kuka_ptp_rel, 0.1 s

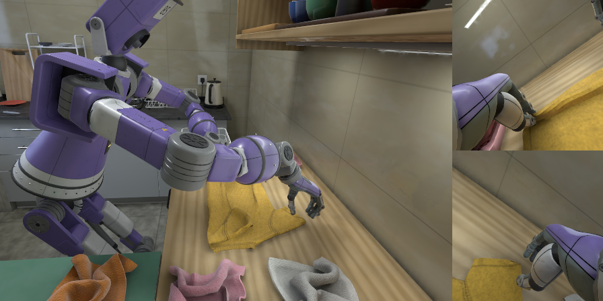R joints 98 39 -87 79 49 -52 52, 650 -189 53, 0 0 -100, 100 1 0, 35, tips 15 22 124, 21 72 125, 4 72 125, -12 72 121. L joints 87 42 -99 109 -8 -69 100, 557 111 28, 43 0 -90, -90 -1 -43, 0, tips 15 -37 125, 22 -51 126, 3 -52 126, -13 -47 122. Torso joints 427. Base. Camera 333 -838 528, 11 92 -38, 99 -10 4

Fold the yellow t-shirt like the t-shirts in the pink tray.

R: GRIP(34.8)
L: PTP_REL {A1 0.34, A2 0.12, A3 0.34, A4 -0.04, A5 1.46, A6 0.53, A7 -0.46}
L: GRIP(8.8)
L: SET_thumb({thumb_x 0.0, thumb_y 13.0, thumb_z 2.0})
L: SET_index({index_x 0.0, index_y -15.0, index_z 2.0})
L: SET_middle({middle_x -1.0, middle_y -10.0, middle_z 1.0})
L: SET_ring({ring_x -1.0, ring_y -7.2, ring_z 0.0})
